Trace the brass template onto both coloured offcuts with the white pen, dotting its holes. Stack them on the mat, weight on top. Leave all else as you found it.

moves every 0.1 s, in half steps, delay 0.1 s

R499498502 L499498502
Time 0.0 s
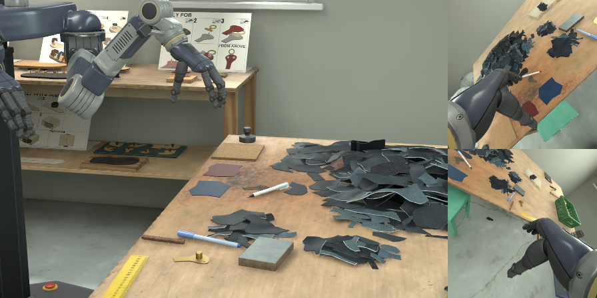C515 R391582602500600500590500456096t515488623i521606624m504606625r487607622l472604602e314585624 L482584680500600500410500544096t515512623i521394624m504394625r487393622l472396602e408587709

R499492502 L499494502
R499480504e500482500 L499480504e500482500
R499468504e499470502 L499468504e500468500
R499466504e499468502 L499466504e499466502
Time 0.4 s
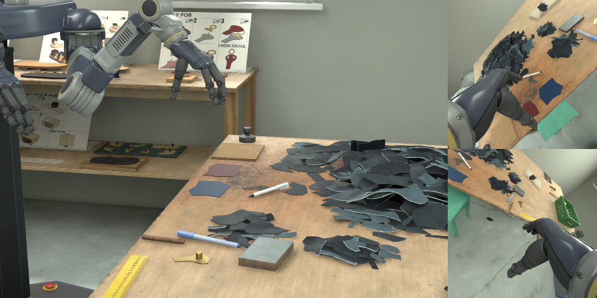C515 R392579602500600500590500456096t515488623i521606624m504606625r487607622l472604602e314583624 L482581680500600500410500544096t515512623i521394624m504394625r487393622l472396602e409585709

R499478504 L499480504e500478500
R499492502
hold
hold
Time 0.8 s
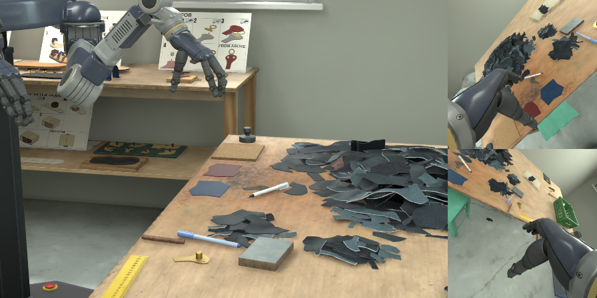C515 R391576602500600500590500456096t515488623i521606624m504606625r487607622l472604602e314579624 L482578681500600500410500544096t515512623i521394624m504394625r487393622l472396602e408580709

hold
hold
L499498502 B504494504
B510484512
B518473520
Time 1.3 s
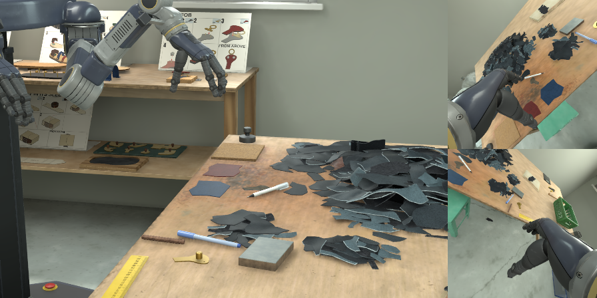C515 R393575602500600500590500456096t515488623i521606624m504606625r487607622l472604602e316579620 L483577680500600500410500544096t515512623i521394624m504394625r487393622l472396602e409580706

B525463527
B530456532
B533451536
B535449537
